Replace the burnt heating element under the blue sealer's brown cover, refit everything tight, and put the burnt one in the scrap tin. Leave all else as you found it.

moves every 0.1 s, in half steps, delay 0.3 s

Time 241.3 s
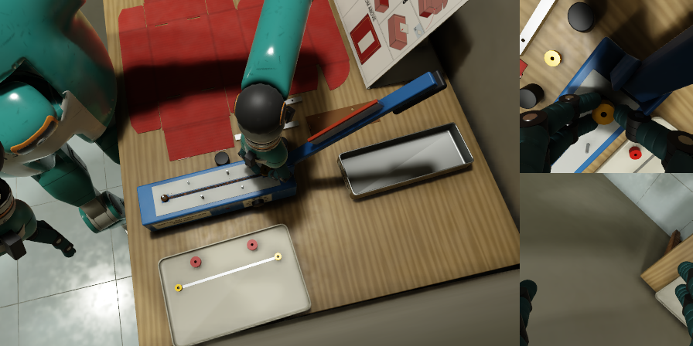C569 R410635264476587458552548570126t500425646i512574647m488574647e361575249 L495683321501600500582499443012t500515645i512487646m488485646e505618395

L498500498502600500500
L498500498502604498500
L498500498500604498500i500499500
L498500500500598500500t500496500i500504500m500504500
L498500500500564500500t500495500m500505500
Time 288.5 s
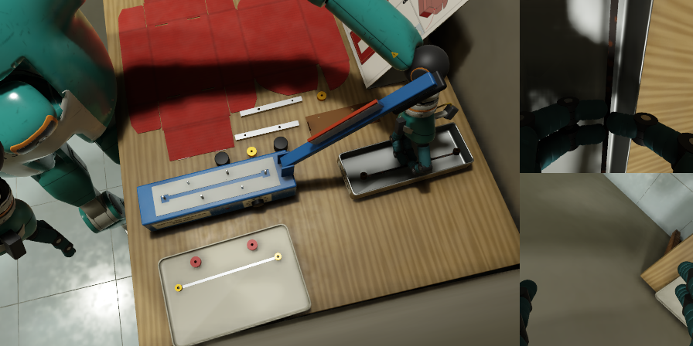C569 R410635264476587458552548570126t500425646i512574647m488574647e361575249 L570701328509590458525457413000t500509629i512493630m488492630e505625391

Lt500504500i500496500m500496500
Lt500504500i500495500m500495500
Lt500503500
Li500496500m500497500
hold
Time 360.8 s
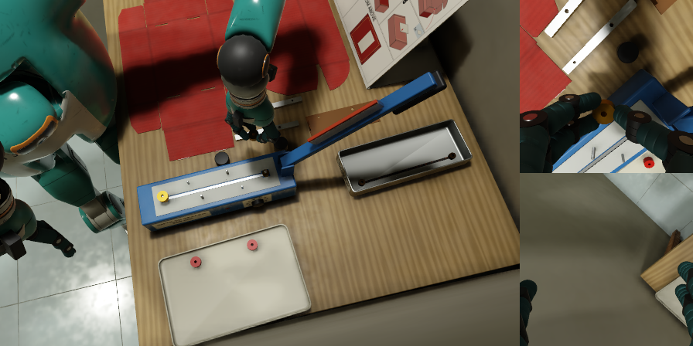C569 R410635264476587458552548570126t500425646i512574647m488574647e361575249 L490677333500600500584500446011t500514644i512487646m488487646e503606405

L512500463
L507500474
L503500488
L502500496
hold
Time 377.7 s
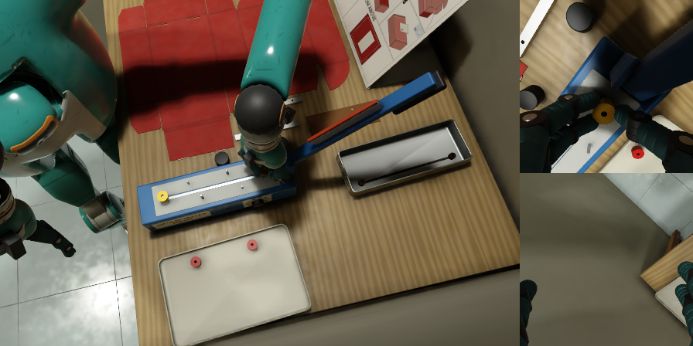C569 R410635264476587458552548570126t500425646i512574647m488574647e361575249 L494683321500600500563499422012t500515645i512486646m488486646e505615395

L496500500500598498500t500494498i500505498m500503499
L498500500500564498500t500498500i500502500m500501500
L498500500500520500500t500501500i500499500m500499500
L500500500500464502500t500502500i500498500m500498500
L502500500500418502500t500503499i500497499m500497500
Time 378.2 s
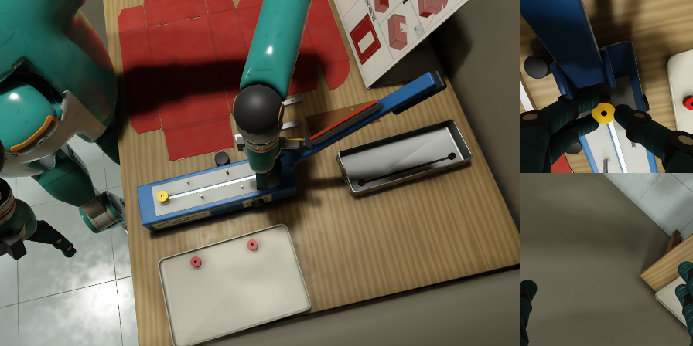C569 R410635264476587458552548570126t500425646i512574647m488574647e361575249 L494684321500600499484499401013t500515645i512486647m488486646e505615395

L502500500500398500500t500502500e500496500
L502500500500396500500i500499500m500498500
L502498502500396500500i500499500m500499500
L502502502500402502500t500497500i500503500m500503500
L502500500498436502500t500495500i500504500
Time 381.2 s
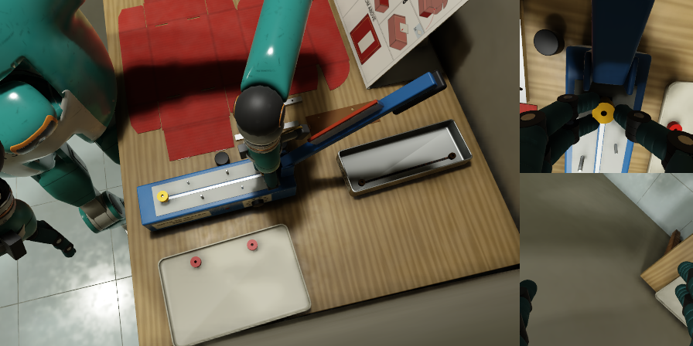C569 R410635264476587458552548570126t500425646i512574647m488574647e361575249 L494684321500600500520500402011t500514645i512486646m488486646e505616394

L500500500500464500500t500502500i500498500m500498500
L502500500500418500500t500503500i500498500m500497500
L502500500500398502500
L502500502498396502500
L502500502498396500500
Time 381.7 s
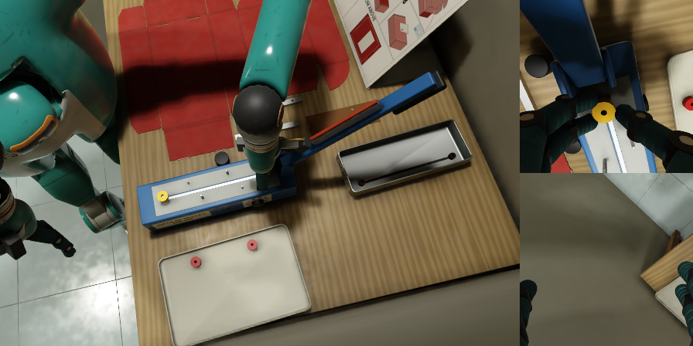C569 R410635264476587458552548570126t500425646i512574647m488574647e361575249 L494683321500600500512500401017t500517645i512483646m488484647e505615394

L502500502500402500500t500496500i500503500m500504500e500496500
L500500500500436502500t500495500i500504500m500505500
L500500500500482500500t500499500m500505500
L500500500500538500500t500498499i500501500m500501499
L500500498500582500500t500493497i500503498m500504498
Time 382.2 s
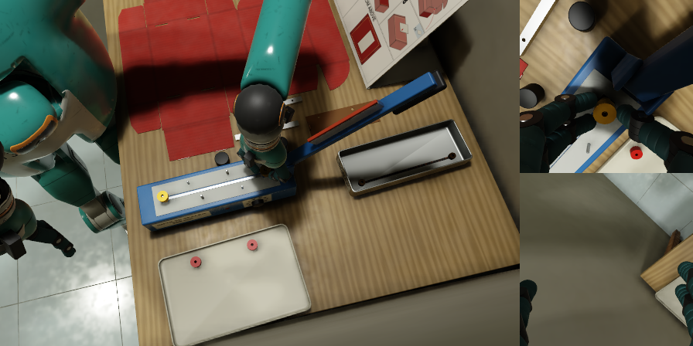C569 R410635264476587458552548570126t500425646i512574647m488574647e361575249 L494683321500600499582500443015t500517646i512484646m488485647e505615395

L500500498500600498500t500489495i500506497m500506497
L498500498500604498500t500489495i500507497m500507497
L498500500502604498500t500491497
L498500500502598498500t500493498i500505499m500505499
L498498500500564500500t500498500i500502500m500502500
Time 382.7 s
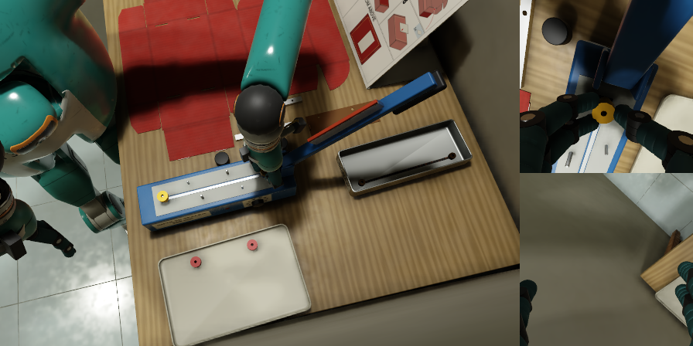C569 R410635264476587458552548570126t500425646i512574647m488574647e361575249 L494684321500600499529499404011t500514644i512486646m488486646e505616395

L498500500500518500500t500501500i500499500m500499500
L500500500500462500500t500502500i500498500m500498500
L502500500500420502500t500502499i500498499m500498499
L502500502498400502500e500496502
L502500502498396500500m500499500
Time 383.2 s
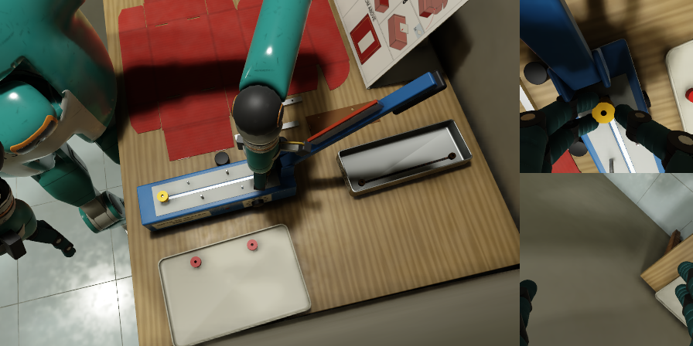C569 R410635264476587458552548570126t500425646i512574647m488574647e361575249 L494684321501600500487500401014t500516645i512485646m488485646e505616394

L502500502500396500500
L502500502500402502500t500498501i500502501m500502501
L500500500500436502500t500497501m500504500
L500500500500474500500t500502501i500503501m500504500
Li500504500m500499500
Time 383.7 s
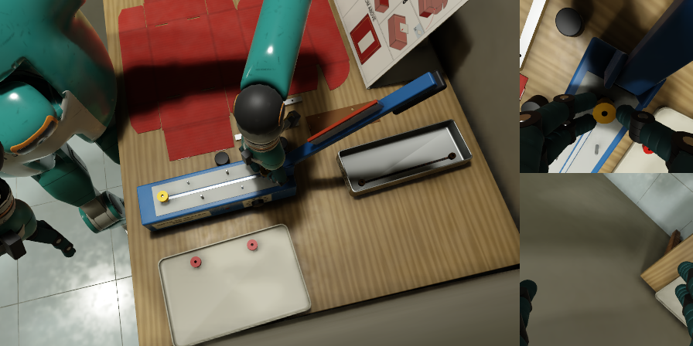C569 R410635264476587458552548570126t500425646i512574647m488574647e361575249 L494683321500600500571499430017t500517644i512483645m488483646e505616395

Lt500496498i500501499m500502499
L502500500500500500500t500491497i500504498m500505498
Lt500490497i500504498m500506498
L500500500t500494498
Lt500494498i500505498m500507498
L500500500500522500500
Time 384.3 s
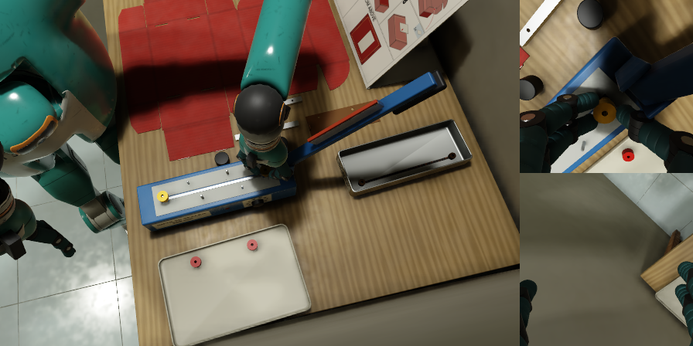C569 R410635264476587458552548570126t500425646i512574647m488574647e361575249 L494684321500600500584500445015t500517645i512485646m488485646e505616395

L498500500500564500500m500506498
L498500498500594498500
L498500498500604498500
L498500500500604500500
L498500500500604500500e500490498
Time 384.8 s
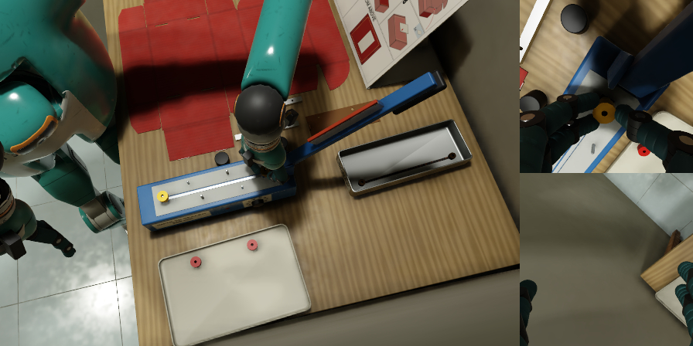C569 R410635264476587458552548570126t500425646i512574647m488574647e361575249 L494684321500600500563500422012t500516645i512486646m488487646e505616395

L498500500500582498500t500497499i500502499m500502499
L500500500500544498500t500501500i500501500m500499500
L500500500500490500500t500502500i500499500m500498500
L502500500500438502500t500503500i500498500m500497500
L502500500500406502500i500498500
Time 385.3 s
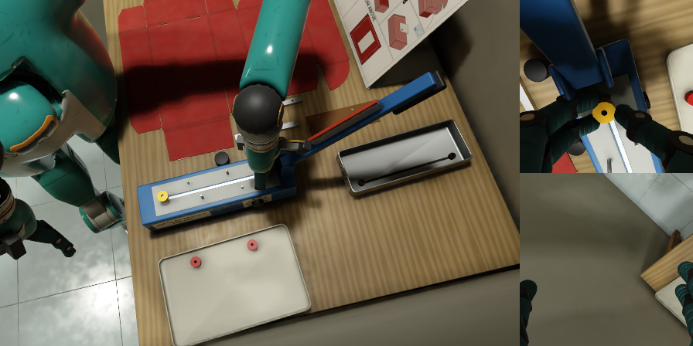C569 R410635264476587458552548570126t500425646i512574647m488574647e361575249 L494684321500600499482499402013t500516645i512485646m488487646e505615395

L502500500500396500500
L502500500500396500500
L502500502498396502500
L500500502498418502500t500496501i500504501m500503501
L500500500500456500500
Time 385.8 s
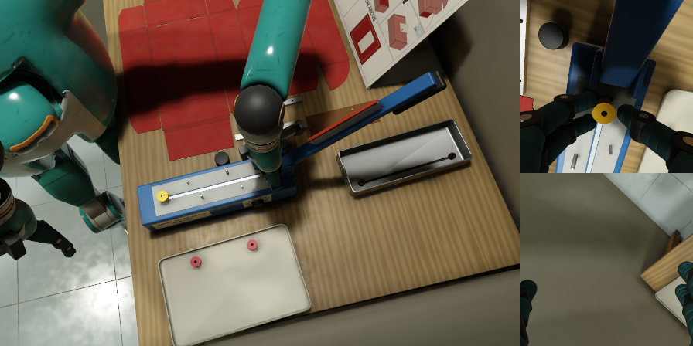C569 R410635264476587458552548570126t500425646i512574647m488574647e361575249 L494684321500600500549499413019t500519645i512483646m488484646e505616394

L500500500502508500500t500495500i500504500m500504500
L500500498502562500500t500498499i500501499m500502499
L498500498500594498500t500494497i500504498m500504498e500492498
L498500498500604498500t500490496i500508497m500507497
L498500500500604500500t500489495i500510496m500508497
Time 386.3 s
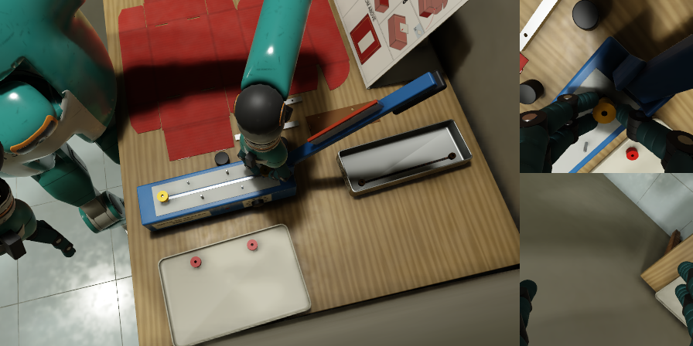C569 R410635264476587458552548570126t500425646i512574647m488574647e361575249 L494683321500600500570500429015t500517646i512485647m488485647e505616395

L498500500502604500500t500490496i500509497
L498500500500582498500t500495498i500504499m500503499
L498500500500544498500t500501500i500499500m500499500
L500500500500492500500t500502500i500498500m500498500
L502500500500438502500t500503500i500497500m500497500
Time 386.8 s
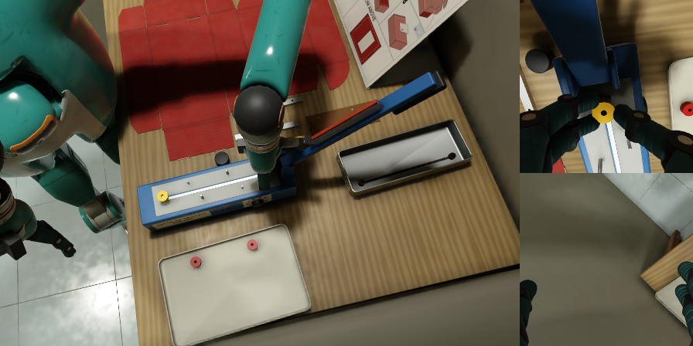C569 R410635264476587458552548570126t500425646i512574647m488574647e361575249 L494684321500600500493500400011t500514645i512486646m488487646e505615394

L502500500498406502500t500503500i500497500m500497500
L502500502498396502500
L502500502500396500500e500496500
L502500502500394500500t500501500m500499500
L502500500500418500500t500495500i500505500m500504500
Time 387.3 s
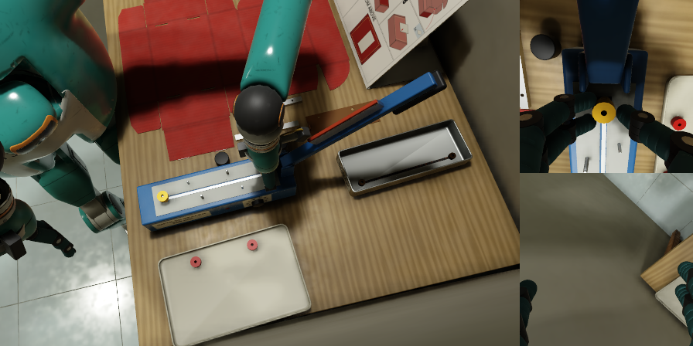C569 R410635264476587458552548570126t500425646i512574647m488574647e361575249 L494684321500600499531499405019t500518645i512482646m488483646e505616395

L500500500500458502500t500495500
L500500500500510500500i500505500m500504500
L500500500500562500500t500499500i500501500m500501500
L498500498500594500500t500495498i500504499m500503499
L498500498500604498500t500491496i500506497m500506498
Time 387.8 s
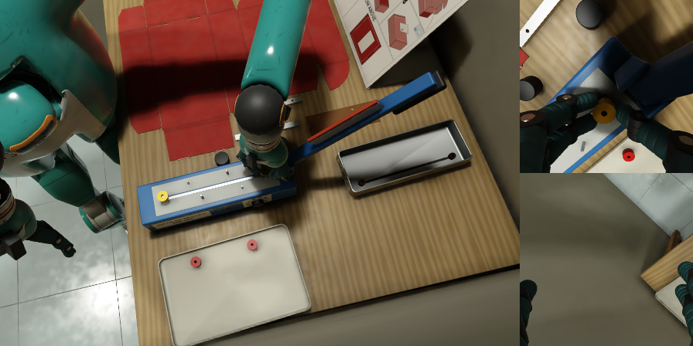C569 R410635264476587458552548570126t500425646i512574647m488574647e361575249 L494684321500600500583500444015t500517646i512484647m488484647e505616395

L498500498500604498500t500489495i500508497m500507497
L498500500502604498500
L498498500502582500500t500496499i500503499m500503499
L498498500500544500500t500501500i500499500m500499500
L500498500498492500500t500502500i500498500m500498500
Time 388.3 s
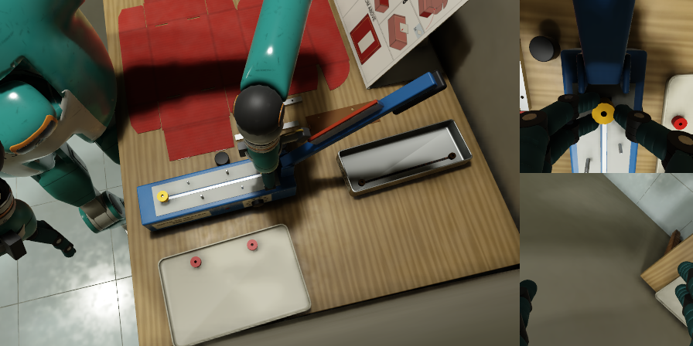C569 R410635264476587458552548570126t500425646i512574647m488574647e361575249 L494684321500600500500500400011t500514645i512486646m488486646e505616394

L500500500498438500500t500503500i500497500m500497500e500494500
L502500500500406502500t500503500i500497500m500497500
L502500502500396502500
L502500502500396502500
L502500502500396500500
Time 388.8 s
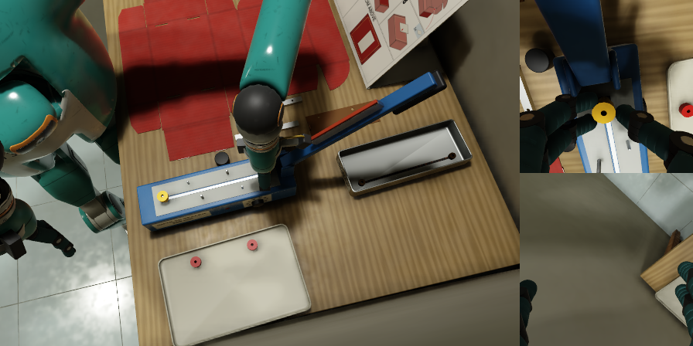C569 R410635264476587458552548570126t500425646i512574647m488574647e361575249 L494684321500600499521499402018t500518645i512483647m488483646e505615394

L502500502500418500500t500496500i500505500m500504500
L500500500500458500500
L500500500500508500500t500496500i500505500m500504500
L498500498500562500500t500499500i500501500m500501500
L498500498500594500500t500496498i500504498m500503499
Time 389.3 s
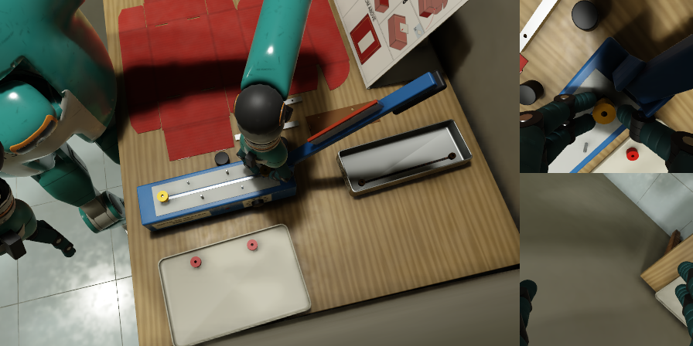C569 R410635264476587458552548570126t500425646i512574647m488574647e361575249 L495684321500600500582499443017t500517645i512484647m488483646e505616395

L498500498500604500500t500492497i500506497m500505498
L498500498500604498500t500490496i500508497m500507497
L498500500500604498500e502492498
L498500500500582498500t500496498i500503499m500503499
L498500500500542500500t500501500i500499500m500499500
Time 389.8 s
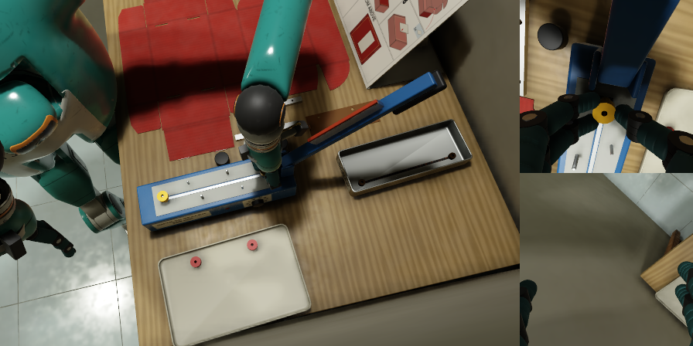C569 R410635264476587458552548570126t500425646i512574647m488574647e361575249 L494684321500600499519499402012t500515645i512486646m488486646e505616395

L500498500500492500500t500502500i500498500m500498500
L500500500500438500500t500503500i500497500m500497500
L502500500500406502500i500498500
L502500500500396502500
L502500502500396500500
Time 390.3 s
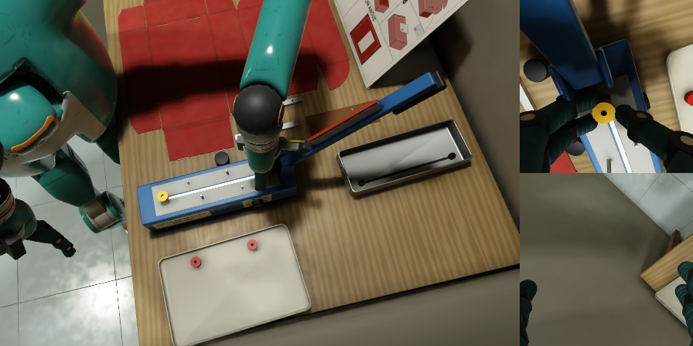C569 R410635264476587458552548570126t500425646i512574647m488574647e361575249 L494684321500600499494499400015t500517645i512484646m488484646e505615395

L502500502500396500500t500501500i500499500m500499500
L502500502498418502500t500496501i500505500m500503501
L500500500500458500500t500496501i500505500
L500500500500486500500t500496500m500504500
Lt500500499i500499500m500506500
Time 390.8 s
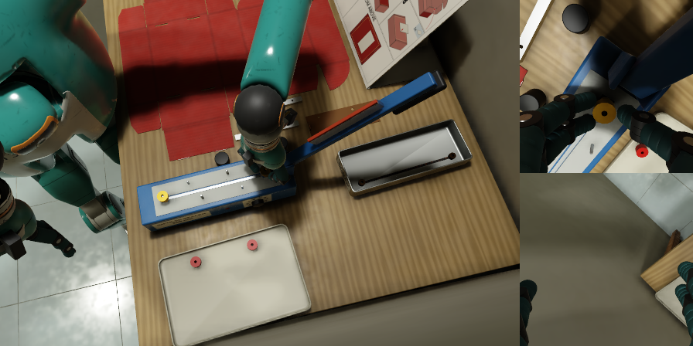C569 R410635264476587458552548570126t500425646i512574647m488574647e361575249 L494684321500600500577499436019t500519645i512483646m488483646e505616395

Lt500496499i500503499m500502499
Lt500492497i500506498m500505498
Lt500488496i500509497m500506497
L500500500500522500500t500491497i500507498e500492498
L498500500500564500500t500490496i500508497m500507497
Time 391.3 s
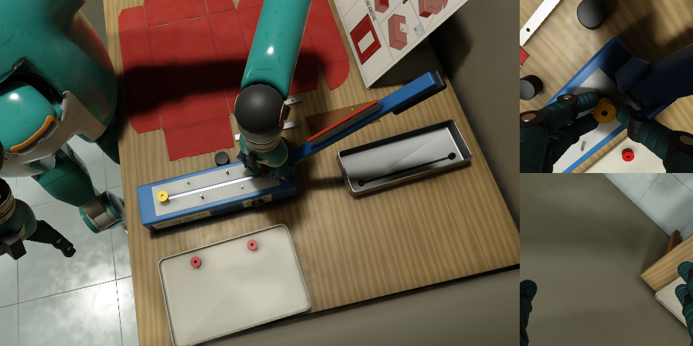C569 R410635264476587458552548570126t500425646i512574647m488574647e361575249 L494684321500600499584499445014t500516646i512485647m488485647e505617395

L498500498500594498500t500492497i500506498m500505498
L498500498502602498500
L498500500502606498500
L496500500500606500500
L496500500500582500500t500496499i500503499m500503499
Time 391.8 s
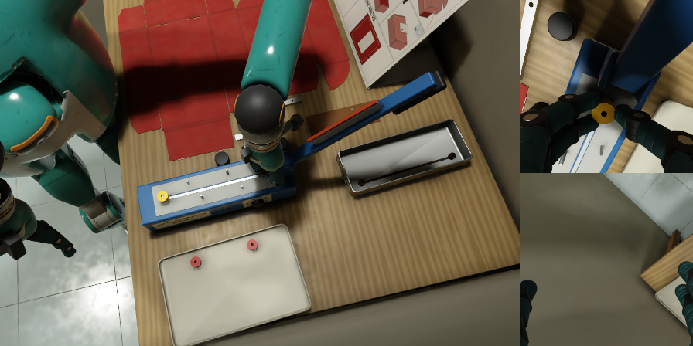C569 R410635264476587458552548570126t500425646i512574647m488574647e361575249 L494684321500600499547499412012t500515645i512486647m488486646e505616395

L498500500500542500500t500501500i500501500m500500501
L500500500500490500500t500502500i500499500m500498500
L502500500500438500500t500503500i500498500m500497500
L502500500500406500500t500503500i500497500m500496500e500496500
L502500500498396502500m500497500
